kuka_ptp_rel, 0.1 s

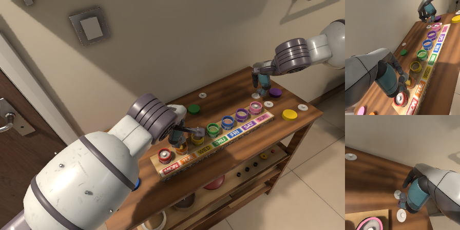R joints 139 61 -110 126 -127 81 -85, 691 -270 34, 0 0 -100, 91 -42 0, 7, tips 24 39 134, 26 78 135, 9 54 92. L joints 114 63 -74 134 68 -67 37, 611 141 86, 1 0 -100, -81 58 -1, 0, tips 24 -44 133, 28 -69 136, 9 -55 81. Torso joints 283. Camera 245 283 609, 65 -23 -73, -45 -89 -11

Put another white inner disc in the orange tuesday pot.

R: GRIP(6.7)
L: PTP_REL {A1 -0.21, A2 0.11, A3 -0.05, A4 0.34, A5 -0.32, A6 0.03, A7 0.25}
L: SET_thumb({thumb_x 0.3, thumb_y -1.0, thumb_z -1.0})
